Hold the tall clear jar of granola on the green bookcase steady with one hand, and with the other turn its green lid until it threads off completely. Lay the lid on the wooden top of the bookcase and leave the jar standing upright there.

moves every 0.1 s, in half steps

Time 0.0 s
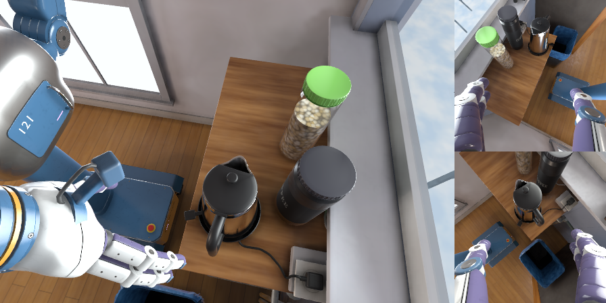C563 R470584262528594521567496426126t500425646i512574647m488574647e369532268 L490568395516583447402507482126t500575645i512426647m488426647e397541424

R496500500 L496500500
L498496501
L503504494498496501500
L514512484497490499500
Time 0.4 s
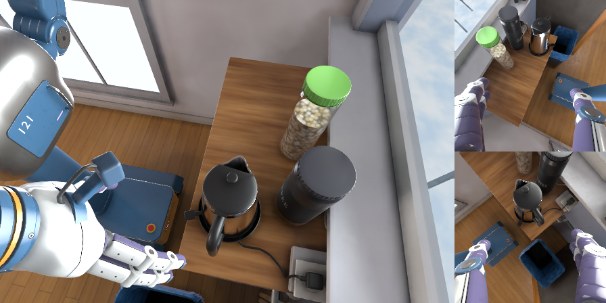C563 R470584262528594521567496426126t500425646i512574647m488574647e369532268 L491569394517583447402507480126t500575645i512426647m488426647e398541423

L529518473497486499500
L544526463496482500500
R496500500 L557532454493478499500
L563538449492474497500
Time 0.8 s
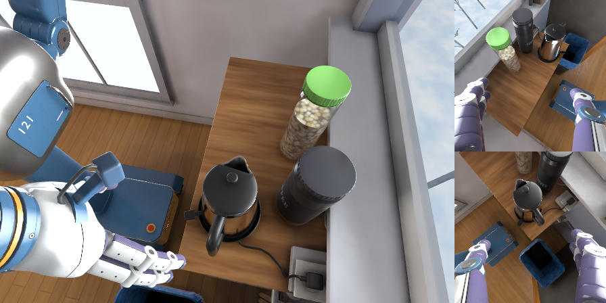C563 R470584262528594521567496426126t500425646i512574647m488574647e369532268 L501573387523582447405506468126t500575645i512426647m488426647e402541418

L566540445489470497500
L567540442489470497500
L568540444489470497500
L570540443491470496500
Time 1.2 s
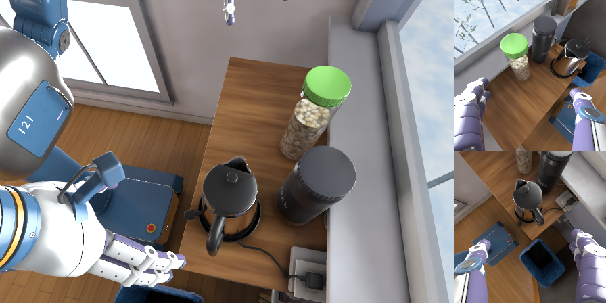C563 R470584262528594521567496426126t500425646i512574647m488574647e369532268 L517582374535578448414504449126t500575645i512426647m488426647e410541410

L568540444492470497500
L565544443489470497500
L562546445489472497500
L550544453491476496500
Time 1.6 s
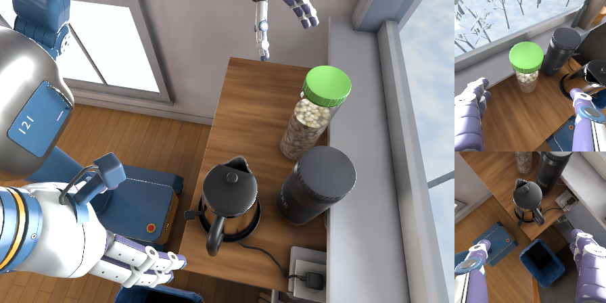C563 R470584262528594521567496426126t500425646i512574647m488574647e369532268 L532592362546574452427501432126t500575645i512426647m488426647e419544399

L540540463494478497500
L524530476496486497500
L510520485496494497500
L503512494
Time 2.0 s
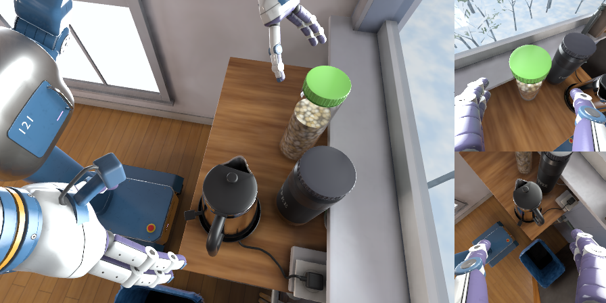C563 R470584262528594521567496426126t500425646i512574647m488574647e369532268 L540600355552572455435500424126t500575645i512426647m488426647e423547393

hold
hold
hold
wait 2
L492496502
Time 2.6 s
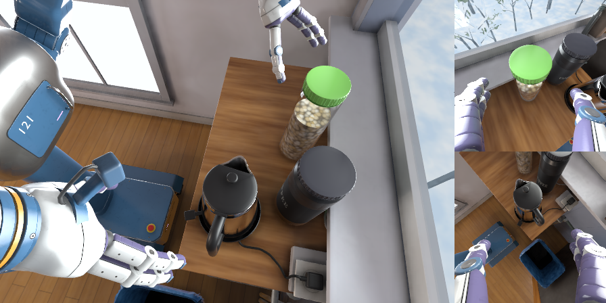C563 R470584262528594521567496426126t500425646i512574647m488574647e369532268 L540600355552572454435500424126t500575645i512426647m488426647e424548393

hold
L492496502
hold
hold
L496500502
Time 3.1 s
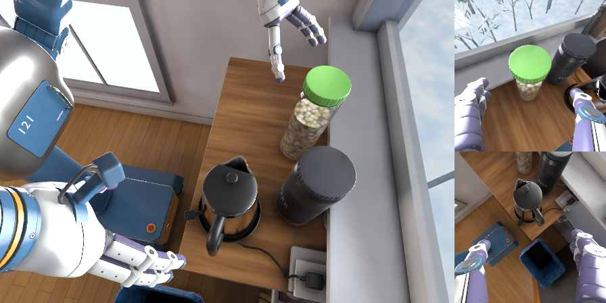C563 R470584262528594521567496426126t500425646i512574647m488574647e369532268 L539599355552572454435500424126t500575645i512426647m488426647e423547393

L501504497
L507510492t500495500i500505500m500505500
L517522484
L526536477t500495500i500505500m500505500
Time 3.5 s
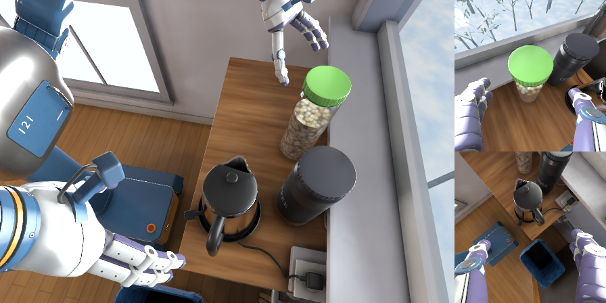C563 R470584262528594521567496426126t500425646i512574647m488574647e369532268 L542602353552572454435500424124t500571646i512430647m488430647e426550391

L532544470t500496500i500504500m500504500
L533548469t500496500i500505500m500505500
L528552472500500500500
L518552475501500502500i500499500m500499500
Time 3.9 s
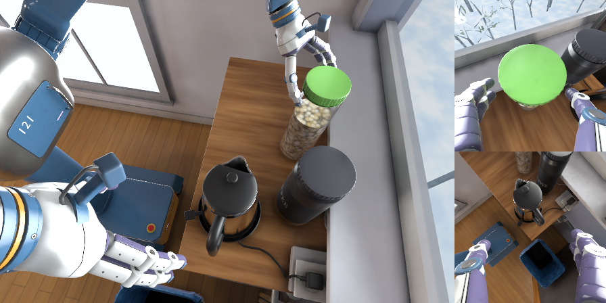C563 R470584262528594521567496426126t500425646i512574647m488574647e369532268 L550611348552572455435500424115t500567646i512435647m488435647e435559385

L509540482t500494502i500505501m500505501
L501524488t500499500i500501500m500501500
L493514495t500494501i500506501m500506501
L487510500t500502499i500498499m500498499
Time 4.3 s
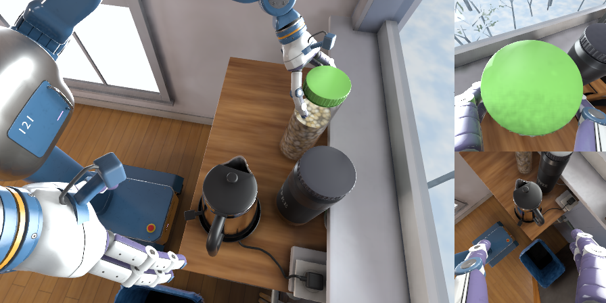C563 R470584262528594521567496426126t500425646i512574647m488574647e369532268 L554618343552573455435500424108t500563646i512438647m488438647e439564383

Li500498499m500498499
Lt500498499i500503499m500503499
Lt500489499i500511499m500511499
L485514501500500504500t500488500i500512500m500512500
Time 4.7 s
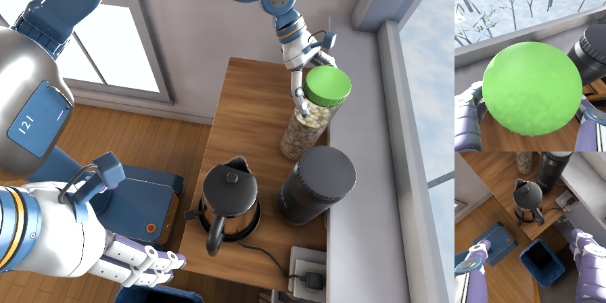C563 R470584262528594521567496426126t500425646i512574647m488574647e369532268 L554617344553572455435500424102t500560646i512441647m488441647e439564383

Lt500490500i500512500m500512500
Lt500505500i500501500m500506500
L481514503t500493502i500509501m500508501
Lt500479501i500517501m500516501
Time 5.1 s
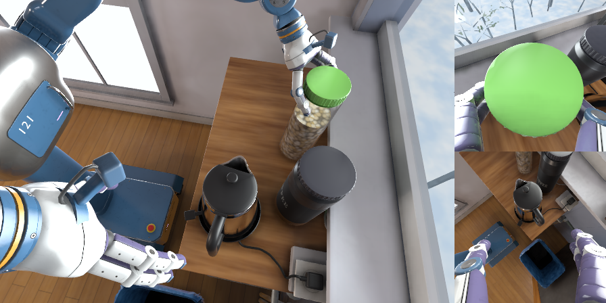C563 R470584262528594521567496426126t500425646i512574647m488574647e369532268 L555617344552572455435500424095t500559646i512447646m488448646e439564383

Lt500466499i500524500m500522500
Li500523499m500522499
Lt500466497i500527498m500526498
hold
hold
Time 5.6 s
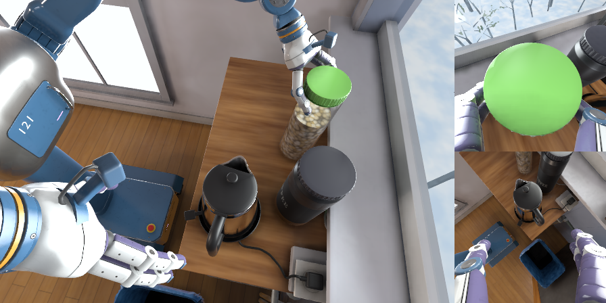C563 R470584262528594521567496426126t500425646i512574647m488574647e369532268 L554617344552572455435500424090t500556646i512448647m488449647e439564383

Lt500468497
hold
hold
L480516501
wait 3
R495504503503498501500 L480512501
R491516505507494501500 L480506501
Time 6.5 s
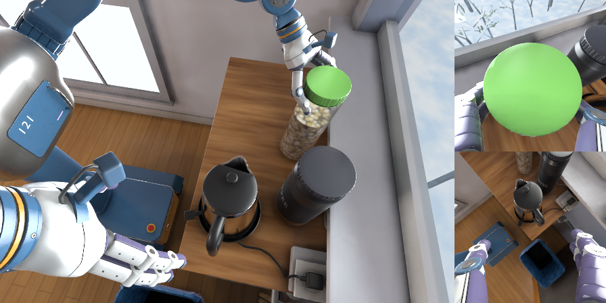C563 R470584262528594521567496426126t500425646i512574647m488574647e369532268 L554617344553572455435500424090t500556646i512448647m488449647e439564383

R489536508513488500500 L478494500500504504500
R484554513520484499500 L470482500500510504500
R476574519527480499500 L457474495499516503500
R469586527531478499500 L437472492498522501500
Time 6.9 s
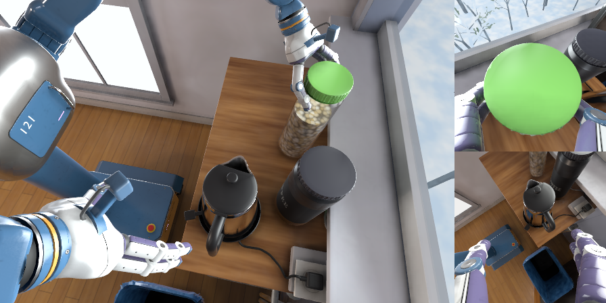C563 R469593265526590535574505433126t500425646i512574647m488574647e368534261 L554613343550573453431500427090t500556646i512448647m488449647e438563383

R465588532532478497500 L422478489497524499500
R461590538536478495500 L407494486498526501500
R459586542536482495500 L398510486499526503500
R460584544535484493500 L399508488501526502500
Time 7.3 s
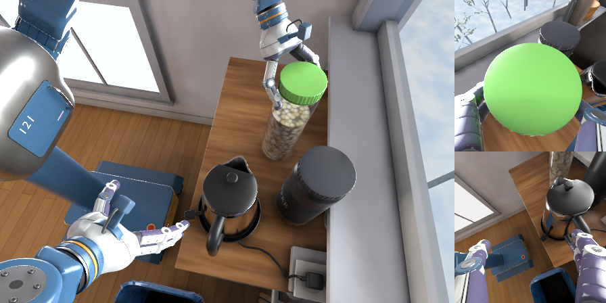C563 R462615275519576563585519451126t500425646i512574647m488574647e371538249 L536611340540572443418500443090t500556646i512448647m488449647e428552386

R459586546534486491500 L400500489500526500500
R457584547533488490500 L401498491498526501500
R459582546533490490500 L401498493498526501500
R460586548535490489500 L398496495498528501500
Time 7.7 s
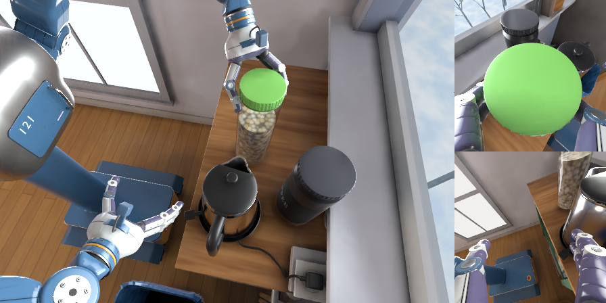C563 R455634287517556581591523466126t500425646i512574647m488574647e379547238 L515613337528572437409501460090t500556646i512448647m488449647e417543389

R466586547533492485500 L401494496500530500500
R470590550532492483500 L400494498500530500500
R475590547532494483500 L402492499498530501500
R479594547533496481500 L401490500499532503500
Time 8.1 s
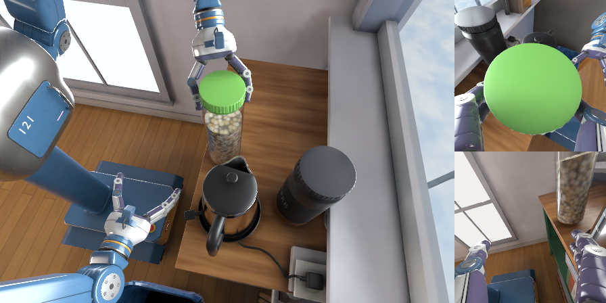C563 R450653298516532593595520477126t500425646i512574647m488574647e399561237 L494613337515572432402501480090t500556646i512448647m488449647e407537392

R489594540533498476500 L403490501501534502500
R498594535529498473500 L401494500501534502500
R501582529525498475500 L401500500501534502500
R503566523520500478500 L402508499498536501500
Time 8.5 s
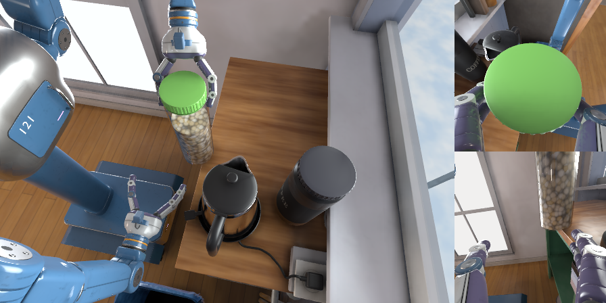C563 R450672305518508598598507482126t500425646i512574647m488574647e422587246 L474614336498572431400501504090t500556646i512448647m488449647e399534393

R501544515512500485500 L410524497498530501500
R500526509508500489500 L420544494501524502500
R499510503 L440562489501516502500
L462576484499508503500
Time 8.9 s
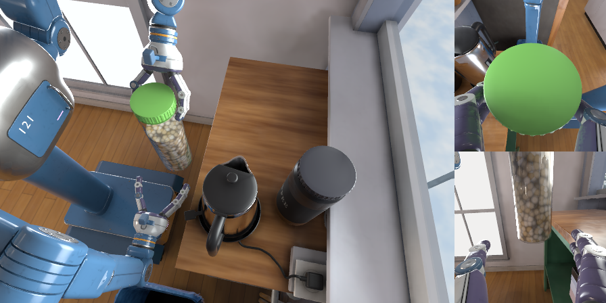C563 R451679308518500598598500482126t500425646i512574647m488574647e426598251 L458624335485572432403501522090t500556646i512448647m488449647e397533389

R496500500 L480584483498504501500
L490582485500504500500
L494570485500504500500
L493560488500504500500
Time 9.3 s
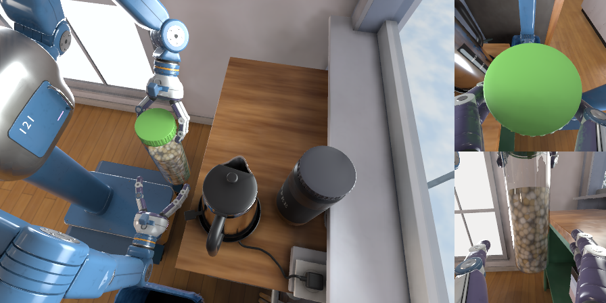C563 R451679308518500598598500482126t500425646i512574647m488574647e426598251 L456643331483572433403500525090t500556646i512448647m488449647e408538380

L494544489
L496534493500502500500
L497520495
L496510497
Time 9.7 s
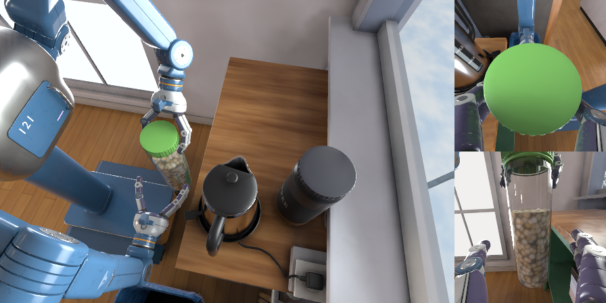C563 R451679308518500598598500482126t500425646i512574647m488574647e426598251 L456652329481572433404500527090t500556646i512448647m488449647e415543375

hold
L494494501
hold
hold
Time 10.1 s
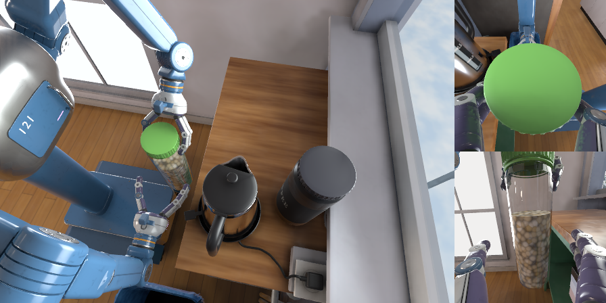C563 R451679308518500598598500482126t500425646i512574647m488574647e426598251 L456653329481572433404500527090t500556646i512448647m488449647e415543375

hold
hold
R495498498
R493496499 L493492499
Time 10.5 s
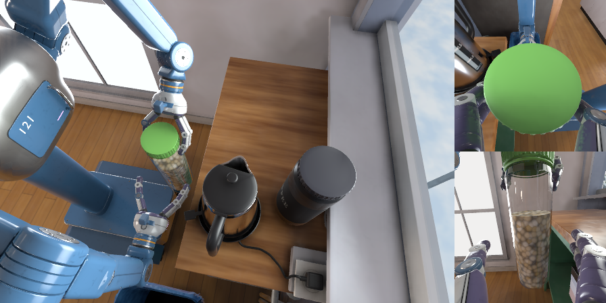C563 R451679308518500598598500482126t500425646i512574647m488574647e426598251 L456653329481572433404500527090t500556646i512448647m488449647e415543375

hold
hold
hold
R497500508
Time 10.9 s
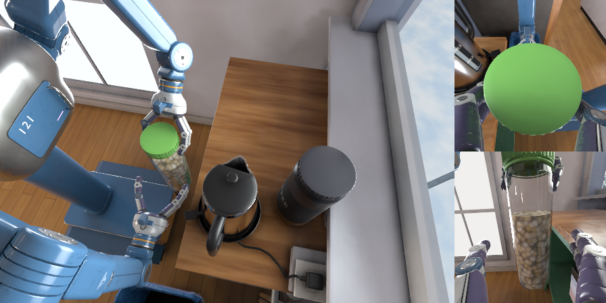C563 R451679308518500598598500482126t500425646i512574647m488574647e426598250 L456653329481572433404500527090t500556646i512448647m488449647e415543374

R500502521t500505500i500494500m500494500
R505502540t500512500i500488500m500488500
R509502556
R509502570t500506500i500501500m500501500
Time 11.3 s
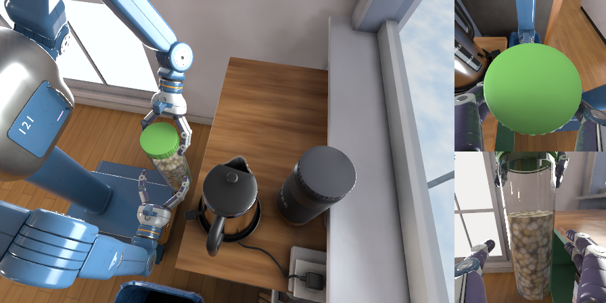C563 R453680315518500598598500482111t500435646i512563647m488563647e429598260 L456653329481572433404500527090t500556646i512448647m488449647e415543374

R510500574500502500500t500506502i500496501m500496501
R509498572t500499500i500497500m500497500
R505496565t500500499i500497499m500497499
R503496548t500501499i500498499m500498499
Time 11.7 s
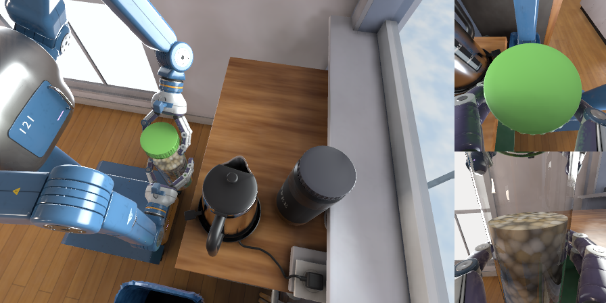C563 R456680329518500598598500482106t500438647i512561648m488561648e432599277 L456653329481572433404500527090t500556646i512448647m488449647e415543374

R500498530t500510501i500494501m500494501
R498498513t500502500i500499500m500499500
Rt500508501i500492501m500492501
Rt500496499i500502499m500502499
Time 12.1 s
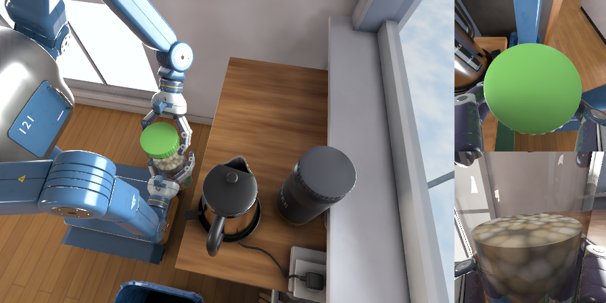C563 R457680334519500598598500481099t500442646i512558647m488558647e432599281 L456653329481572433404500527090t500556646i512448647m488449647e415543374

R494496501t500502499i500497499m500497499
Rt500507499i500491499m500491499 L494492501
Rt500511500i500489500m500489500
Rt500510500i500488500m500488500
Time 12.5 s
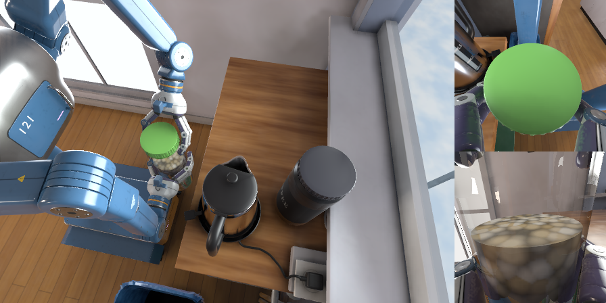C563 R457680334519500598598500481085t500448646i512550647m488550647e432599281 L456653329481572433404500527090t500556646i512448647m488449647e415543374

Rt500495500i500488500m500488500
Rt500494500i500499500m500499500
Rt500508500i500495500m500495500
Rt500526498i500489499m500489499
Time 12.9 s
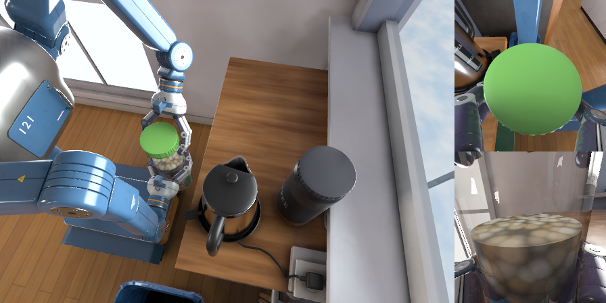C563 R457680334519500598598500481083t500444646i512544647m488544647e432599281 L456653329482572433404500527090t500556646i512448647m488449647e415543374

Rt500536496i500481498m500481498
Rt500531497i500480498m500480498
Rt500532495i500474496m500474496
hold
Rt500531496i500475497m500475497
L493498499t500476500i500521499m500520499
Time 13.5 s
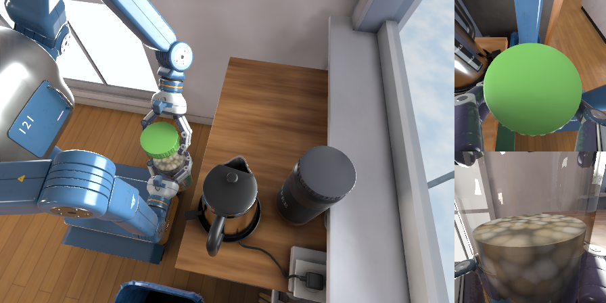C563 R456680334519500598598500481075t500452645i512543646m488544646e432599281 L456653329482572433404501527090t500556646i512448647m488449647e415543374

Lt500492500i500507500m500507500
Lt500501500i500499500m500499500
Lt500503500i500497500m500497500
Lt500505500i500496500m500496500
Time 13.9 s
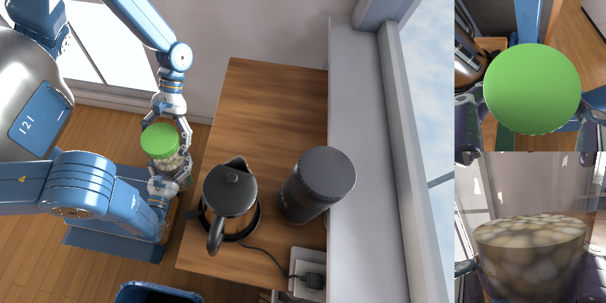C563 R457680334519500598598500481075t500451645i512543646m488544646e432599281 L456653329482572433404500527095t500558646i512445647m488446647e415543374

Lt500506500i500493500m500493500
Lt500504500
Lt500501500i500497500m500496500
Lm500499500
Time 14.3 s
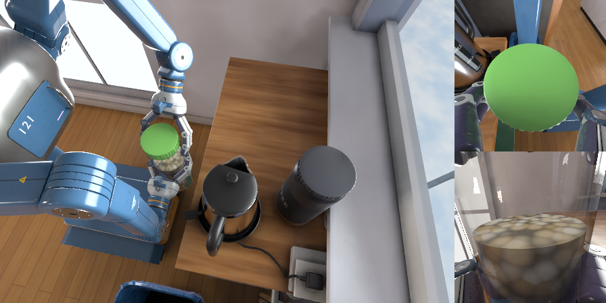C563 R457680334519499598598500481075t500451645i512543646m488544646e432599281 L456653329481572433404500527105t500562646i512439647m488440647e415543374

Li500501500
L496496500t500505500i500495500m500495500
R495496503496500500500 L496488502502500499500t500512500i500488500m500488500
R496496502495500503500 L499480503506502499500
R494494501491500505500 L501470506510508497500
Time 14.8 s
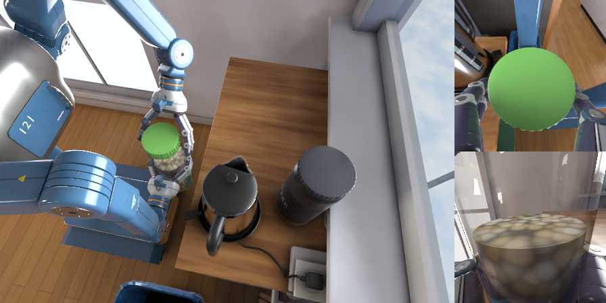C563 R457681334519502598598501481075t500451645i512543646m488544646e432599281 L457650330481574436404500528126t500573646i512428647m488428647e413542374

R493496499488500507500 L506462511511514492500
R494496501485500510500 L508462511511528483500
R496496502481500512500 L510468515511544474500
R496498502482500514500 L511478517508560464500
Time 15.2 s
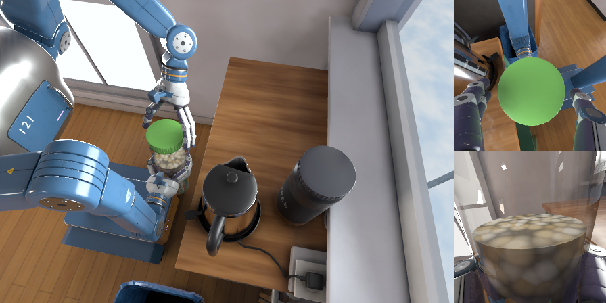C563 R457681334519514597598507480075t500451645i512543646m488544646e431593283 L460643333478582447415511552126t500574646i512427647m488428647e408540373

R496498500482500514500 L510490515504572460500
R494496501481500512500 L510498515504580460500
R494496501481500512500 L509502513503582462500
R494496501483500511500 L507502512498584465500
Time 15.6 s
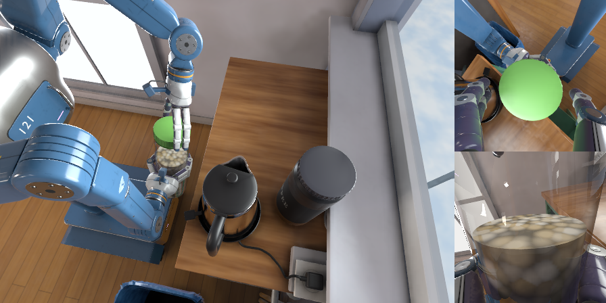C563 R456682334517527595597514479075t500451645i512544646m488544646e429587286 L463644336476590462465528589126t500574646i512427647m488428647e408541368

R494494501487500509500 L504502512495584469500
R495494503489498506500 L500502509490584469500
R495496503493498504500 L498500505487582471500
L495498503482582471500
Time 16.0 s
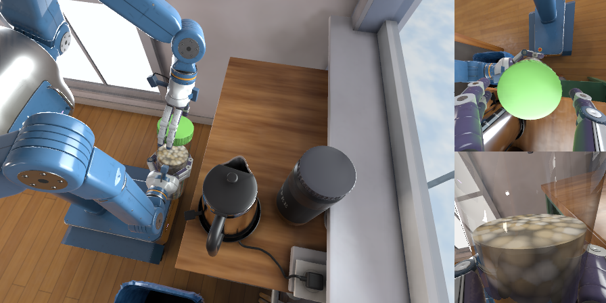C563 R456683334515533593596517478075t500451645i512544646m488544646e428584289 L465645338475592470522536591126t500574646i512427647m488428647e408542366

L493498499479582473500t500495500i500505500m500505500
L493498499479582473500
L494498501479580473500i500502500m500502500
L494496501482568478500t500493502i500505502m500505502
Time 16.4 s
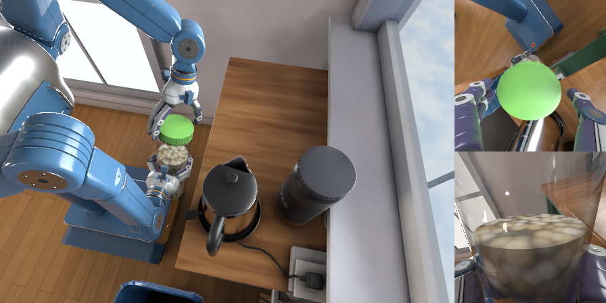C563 R456683334515533593596517478075t500451645i512544646m488544646e428584289 L465645339476592470580537548120t500569646i512431647m488432647e408542366

L493496499486550482500t500499500i500501500m500501500
L493498499493528490500t500495502i500506501m500506501
Lt500489503i500511502m500510502
L493496499500502500500t500502499i500498499m500498499
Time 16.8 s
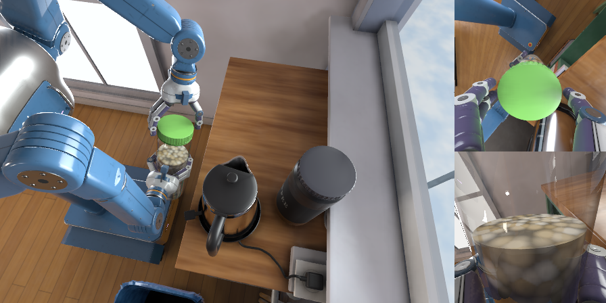C563 R456683334515533593596517478075t500451645i512544646m488544646e428584289 L464645339475592470589534531105t500561648i512439649m488439649e408542366

hold
hold
L493498495503500496500
L491498491506500495500t500495499i500505499m500505499
